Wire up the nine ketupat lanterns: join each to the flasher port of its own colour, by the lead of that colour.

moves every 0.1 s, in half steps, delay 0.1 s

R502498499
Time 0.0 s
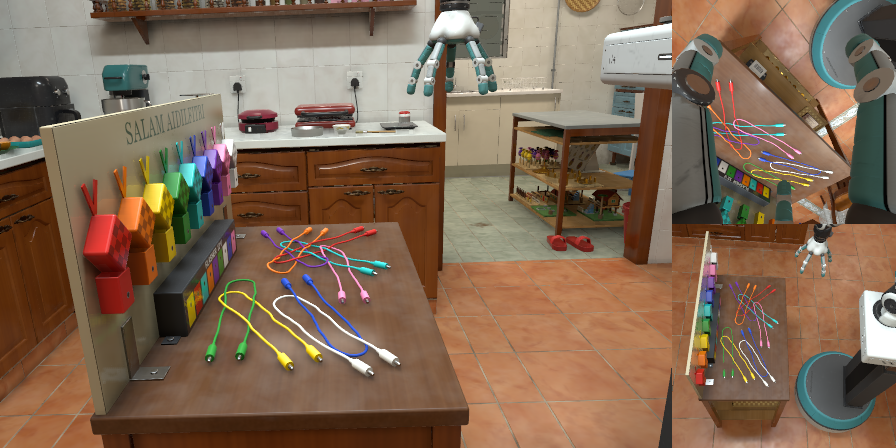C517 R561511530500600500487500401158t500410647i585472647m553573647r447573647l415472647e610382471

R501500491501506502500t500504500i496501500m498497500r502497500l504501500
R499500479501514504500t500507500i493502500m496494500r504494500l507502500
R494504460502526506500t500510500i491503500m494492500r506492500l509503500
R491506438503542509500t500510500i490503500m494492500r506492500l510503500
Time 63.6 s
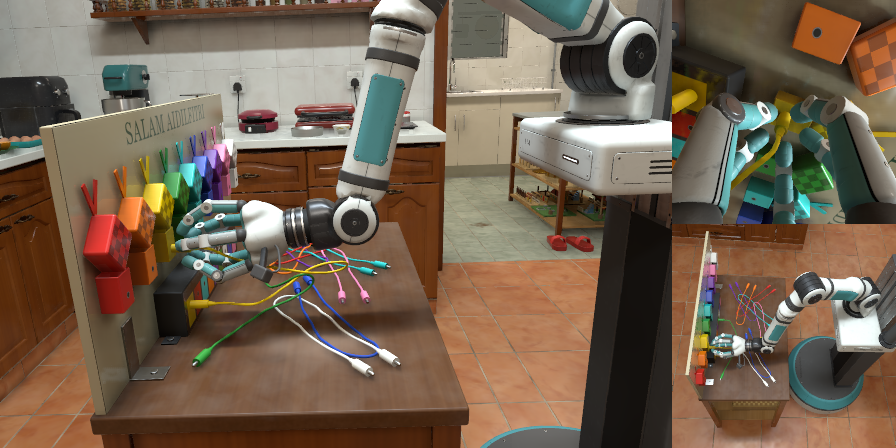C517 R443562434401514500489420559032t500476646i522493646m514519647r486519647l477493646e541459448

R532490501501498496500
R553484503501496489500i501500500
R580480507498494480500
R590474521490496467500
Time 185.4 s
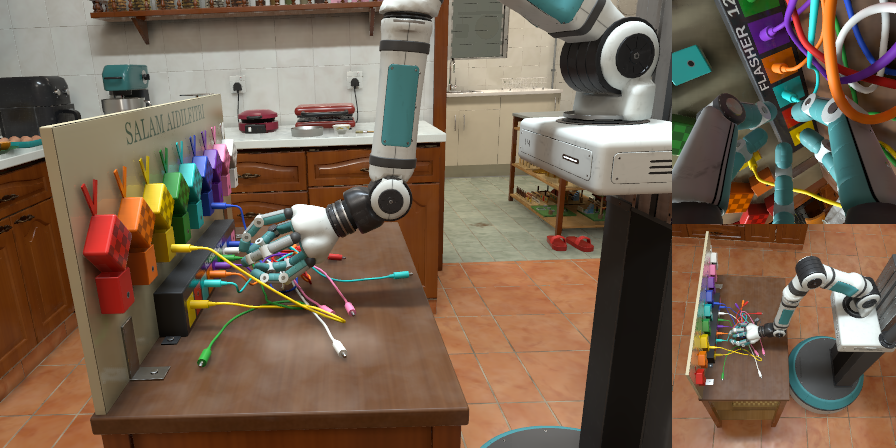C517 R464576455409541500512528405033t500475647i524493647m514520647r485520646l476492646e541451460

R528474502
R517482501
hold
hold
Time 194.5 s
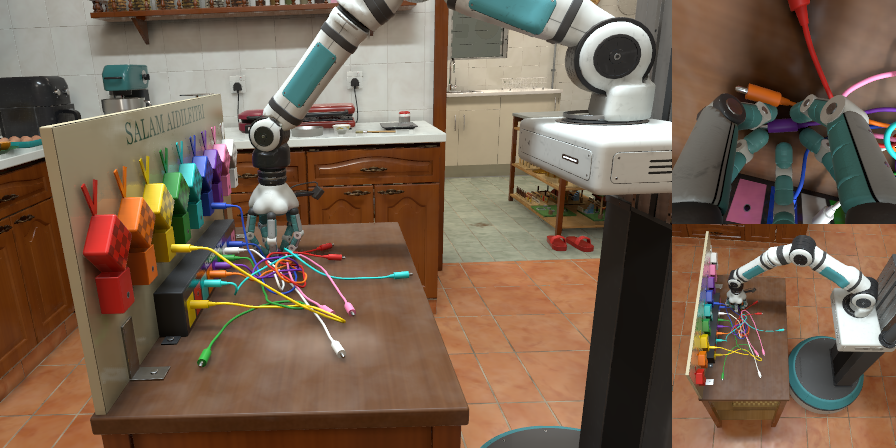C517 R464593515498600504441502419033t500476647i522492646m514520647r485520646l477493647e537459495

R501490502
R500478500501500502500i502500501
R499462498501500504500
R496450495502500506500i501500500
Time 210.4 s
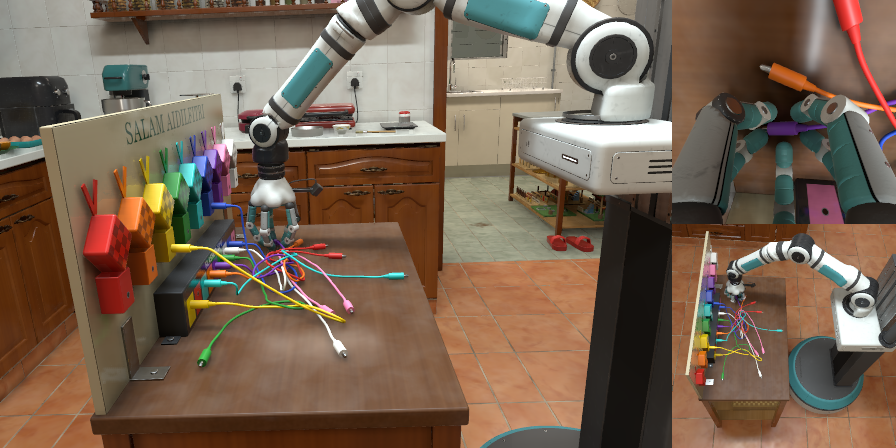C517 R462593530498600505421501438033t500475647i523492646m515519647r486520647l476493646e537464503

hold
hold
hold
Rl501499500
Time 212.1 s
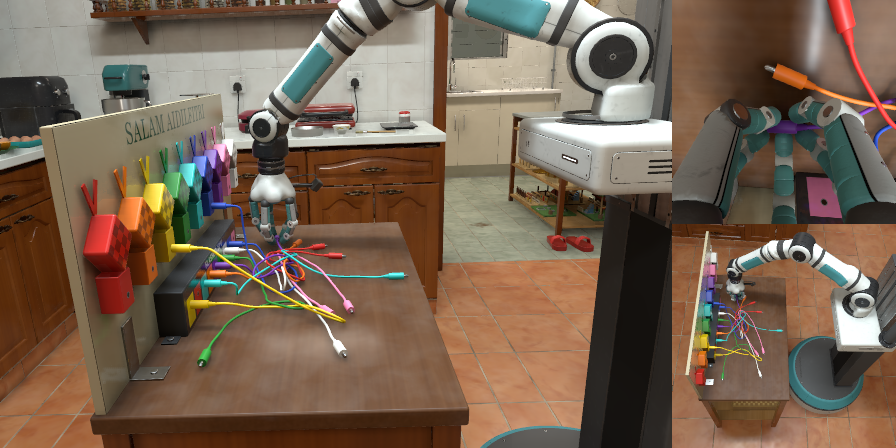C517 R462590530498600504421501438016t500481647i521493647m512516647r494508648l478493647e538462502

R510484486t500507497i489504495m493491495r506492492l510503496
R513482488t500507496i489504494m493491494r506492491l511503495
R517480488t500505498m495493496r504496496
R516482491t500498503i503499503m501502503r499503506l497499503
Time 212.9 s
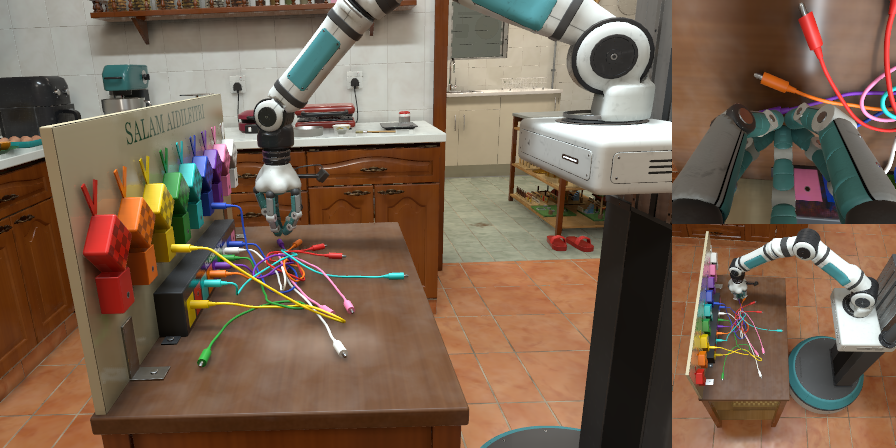C517 R465584527498600504421501438005t500486647i514495647m508511647r497503649l484494647e541455500

Rt500505500i495502500m496495499l506502500
Rt500505500i494502500m495493501l506502500
R501494502t500498499i501499499m499499499r498505499l502501499
R497488503501502502500t500494499i504498499m502503497r493511498l498500498
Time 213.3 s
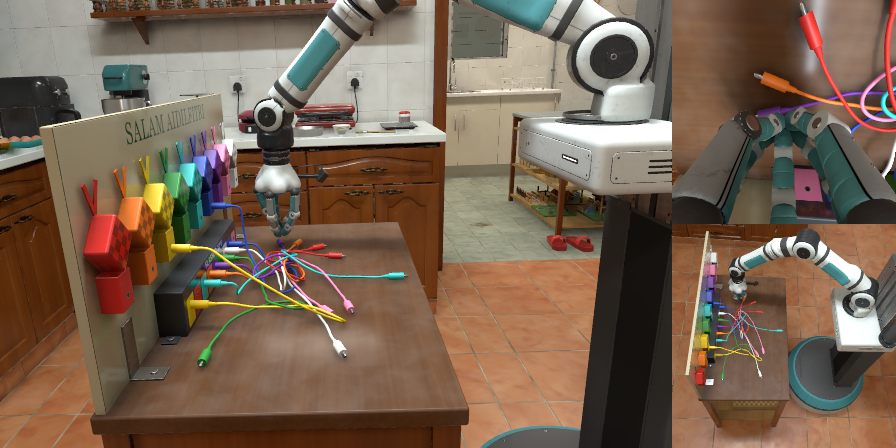C517 R465584527498600504421501438002t500490648i511497648m507510650r497503649l486495649e541455500

R490482507502504501500t500490499i508497499m504506496r491513498l494498498
R479482513504506501500t500489500i510497500m506508497r490514499l492497499
R475486514504506501500t500491500i509497500m506508499r493510500l492497500
R480492510504506501500r496506500
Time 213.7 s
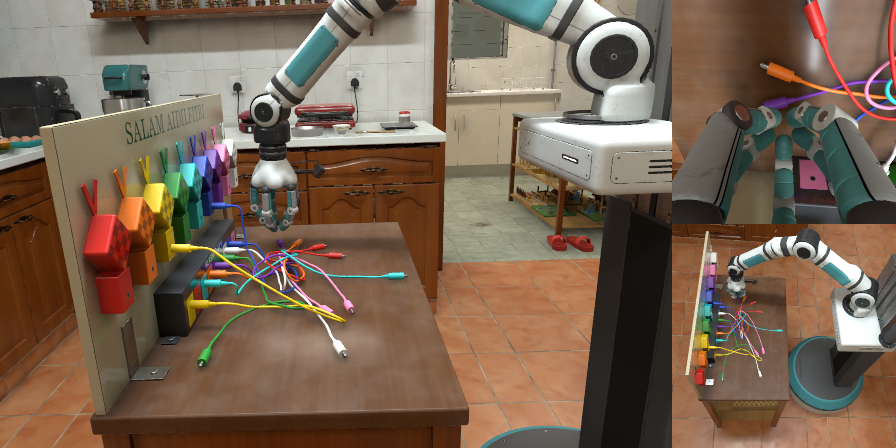C517 R463581528498600506420502440020t500481647i517494647m510514647r490514647l482494647e541456500

R490496507m502503500
hold
hold
hold
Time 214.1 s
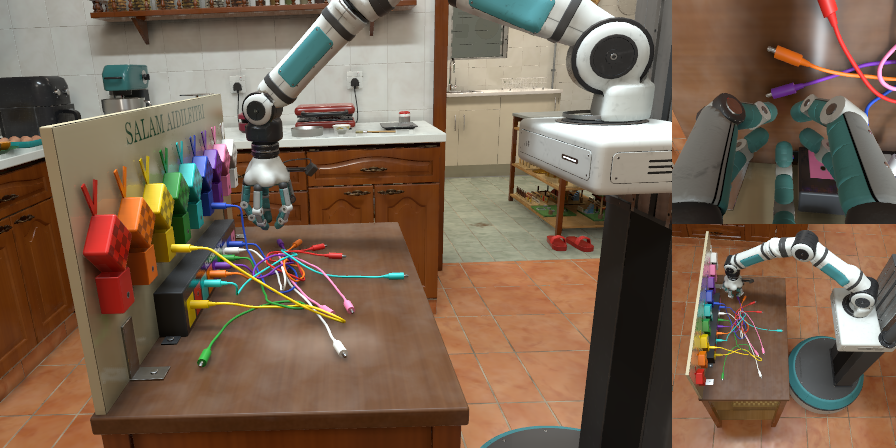C517 R459581530498600508418503443032t500476647i523493647m514520646r486519647l477492647e540458500

R508508500502500501500
R517518501507500502500
R523526499509500503500
R523532499507500504500
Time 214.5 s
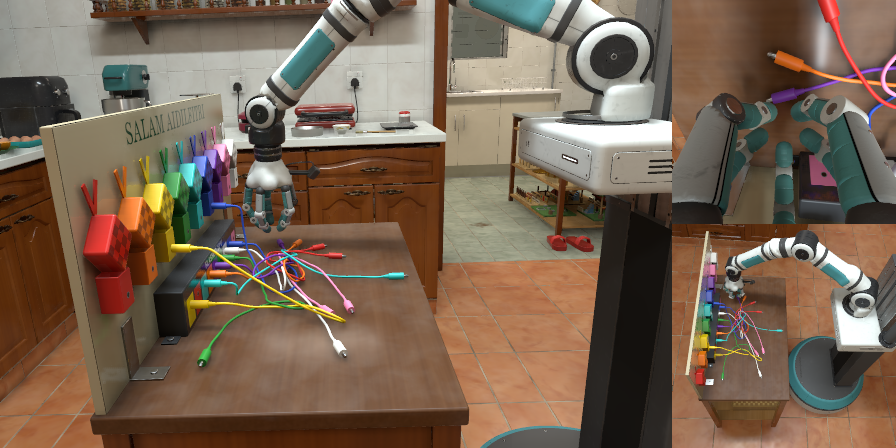C517 R461583530497599510418504443032t500476647i523493647m514520646r486519647l477492647e540457500

R517532501505500503500
R511528503
R504520501
R502516501
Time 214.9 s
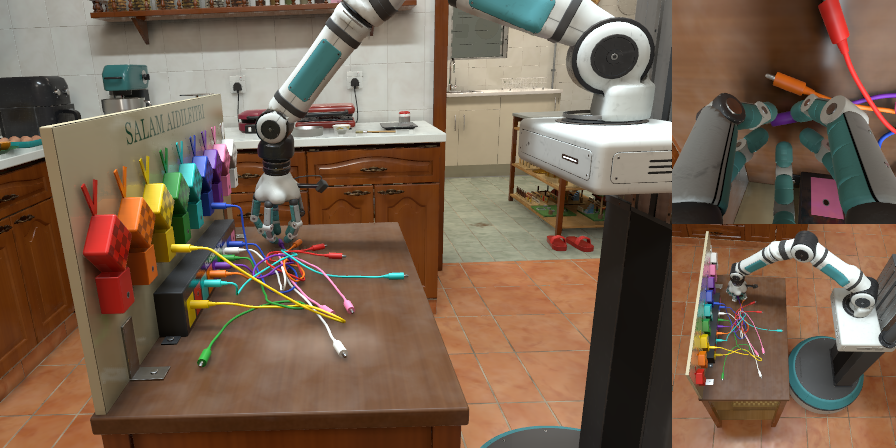C517 R464590531495599514418504443032t500476647i523492647m514520646r486519647l477492647e539458500

R501510502493500498500
R501506504488500495500
R501504504486500496500
R501504502489498497500
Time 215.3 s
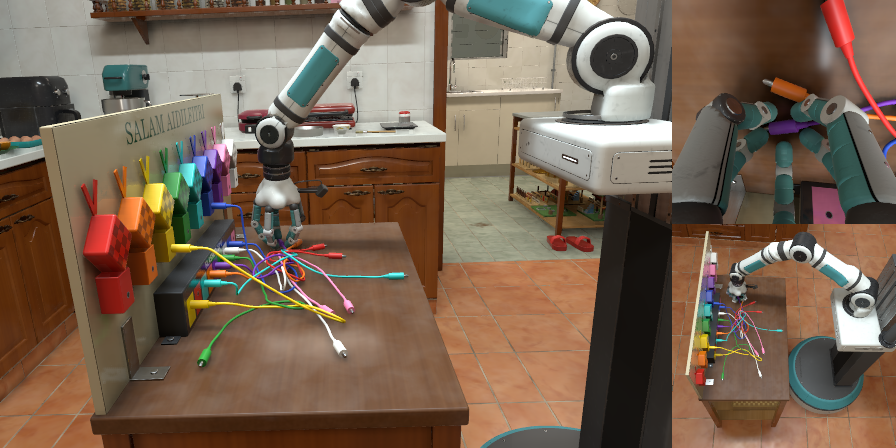C517 R464592531497599510418503443032t500476647i523493647m514520646r486519647l477492647e538461501

R502502501493498498500l500501500
hold
hold
hold
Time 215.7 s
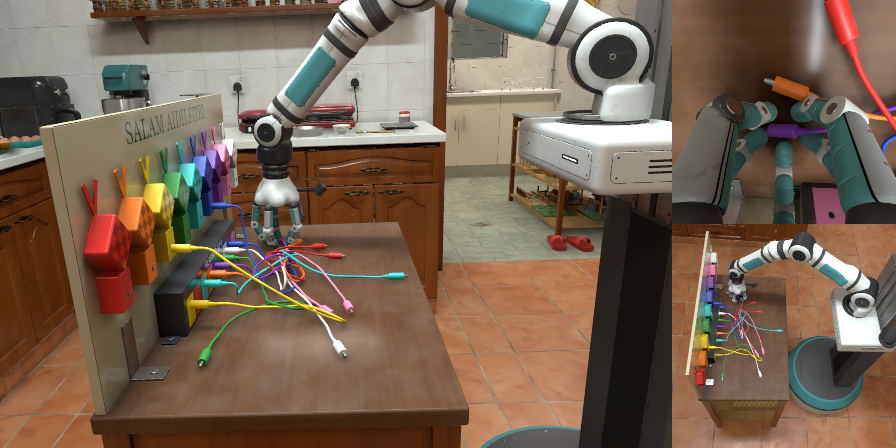C517 R464593531498600505419502442032t500476647i523493647m514520646r486519647l477492647e538463503

R503502497t500503500i496501500m498498500r502497500l503501500
Rt500505500i495502500m497496500r503496500l505502500
R502500499t500505500i495502500r503496500l502501500
R501500504t500505500i495502500m497496500r503495500l499500500
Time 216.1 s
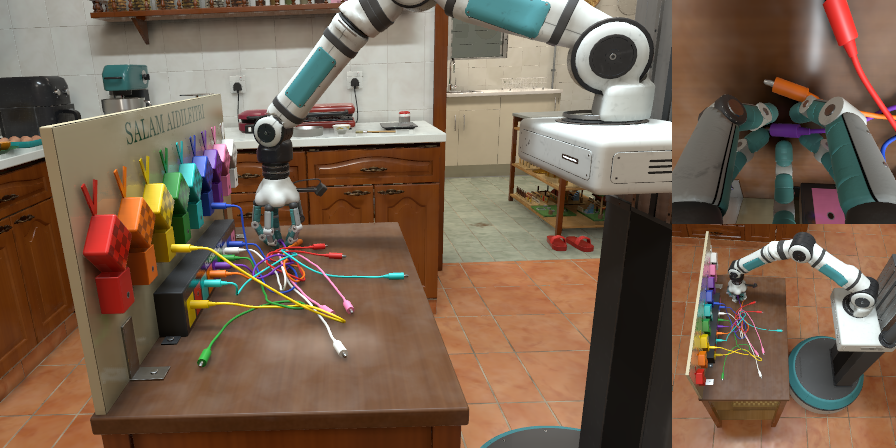C517 R464593531498600505419502442028t500478647i521493647m513518647r487518647l478493647e538463503

R501498504t500505500i499500500m500500499r503495500
R501494504t500505500r503495500
R501490502t500505500r504495500
R502484499t500505500m501500500r504495499
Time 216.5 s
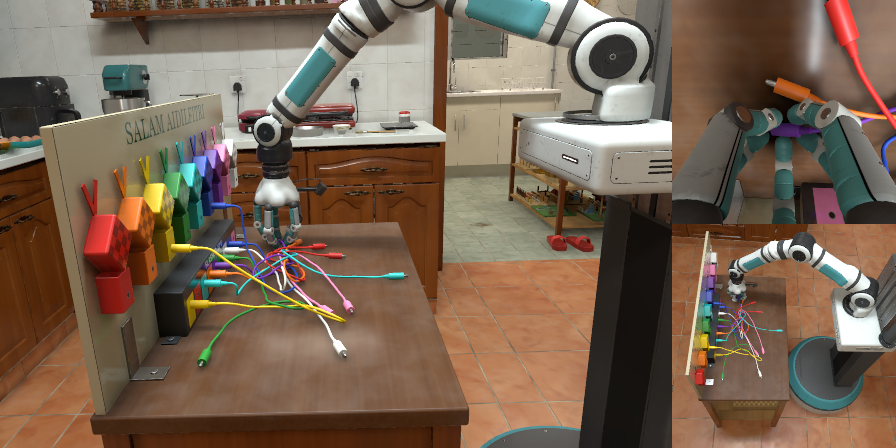C517 R464592532499600505419502442019t500484647i519493647m512518647r490512647l477493647e538463503

R503482495r504495499
R504482493t500503498i494503497m498496498r503496497l505501498
R505482490t500506496i489504495m495492496r506492494l509503496
R507482488t500507495i487505494m493490495r507490492l511503495
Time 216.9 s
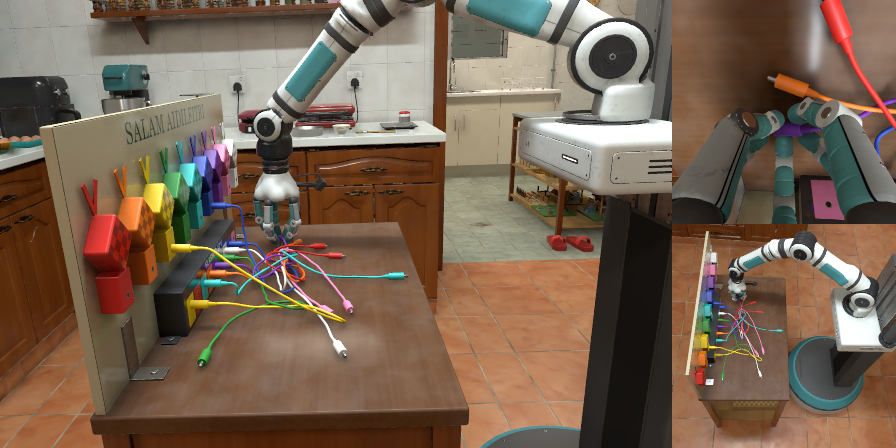C517 R464589531498600505419501442016t500487648i519493647m513518646r493511648l478493647e539460503

R511482488i490505494m495492495
R517482488t500507496i492505496m497493497r506489493l506502498
R520476490i493505496m499494497l504502498
R520476490i494505496
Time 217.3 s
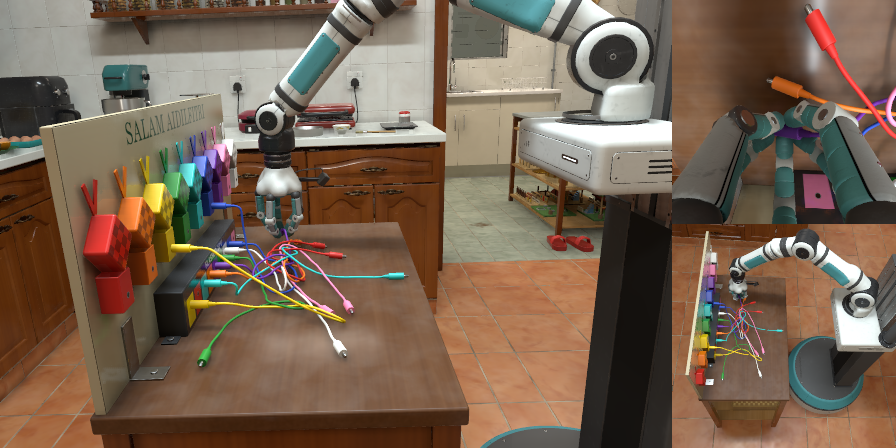C517 R466586528498600505419501442012t500487646i515493646m509515645r493510647l483494645e541456501

R513482494
hold
hold
hold
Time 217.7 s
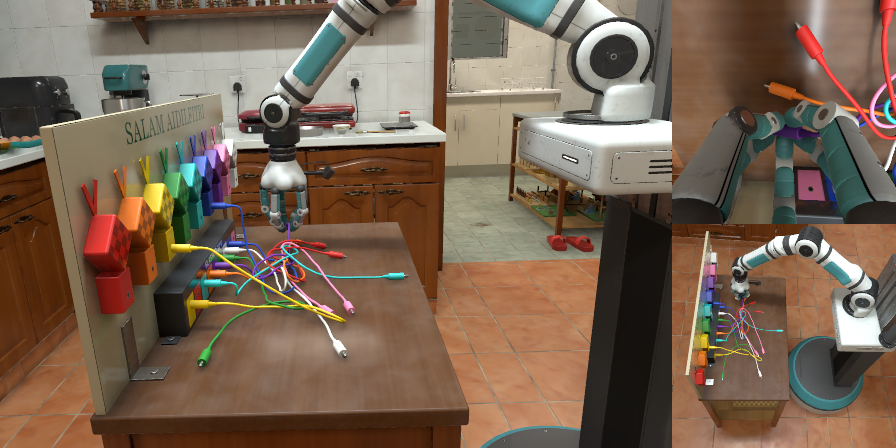C517 R469582527498600505419501442012t500488646i515493646m509515645r493510647l483494645e543452500

Ri494506497r505489493
Rt500510494i490508494m496490495r508485489l508503496
R503498495t500520486i476512482m488479484r516474476l522507485
R501496489t500530475i463515466m480468469r523465458l534512470
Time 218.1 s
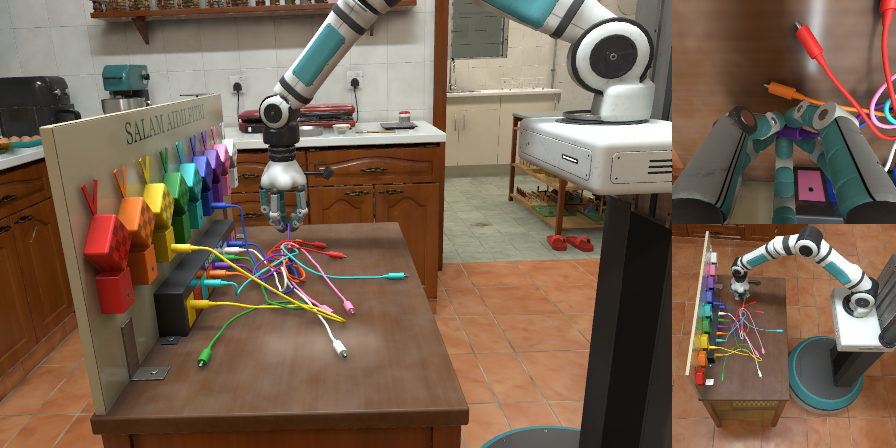C517 R469583527498600505419501442011t500488646i515494646m509515645r493510646l484495644e543452500

R502496487t500531473i462516463m480467467r524463454l535512467
R502496487i465517466m483469470l529510474
R500496487t500528477i468516470m485471474r522464459l527509478
R500494487t500524483i474515478m490475482r518469469l521507485
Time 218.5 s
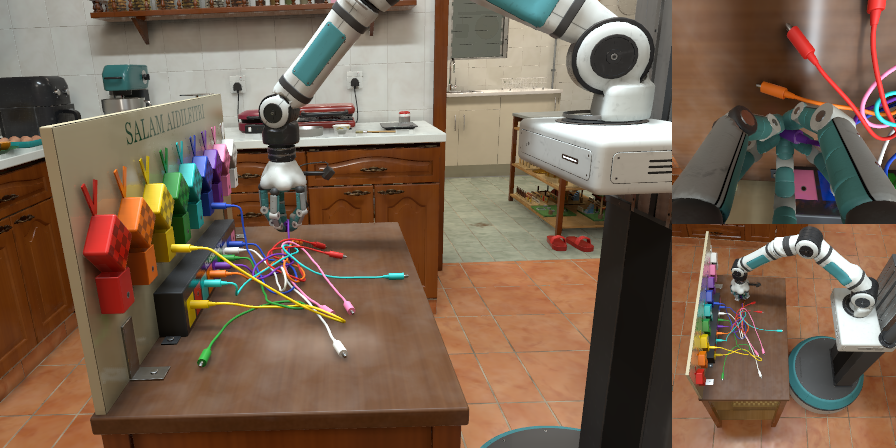C517 R469582524498600505419501442008t500490644i512494644m506513643r494510646l489496641e543452499

R502496487t500522484i476515480m491477484r517470472l518506487
R502496487r517469470
hold
hold
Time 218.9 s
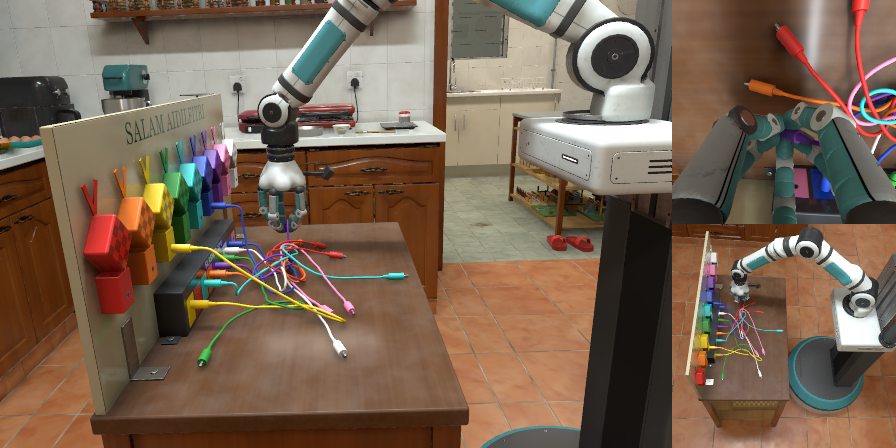C517 R469582522498600505419502442008t500489645i512494644m506513643r494509646l489496642e543451497

R502498499i476516480m492476483
hold
hold
R502482499501500502500
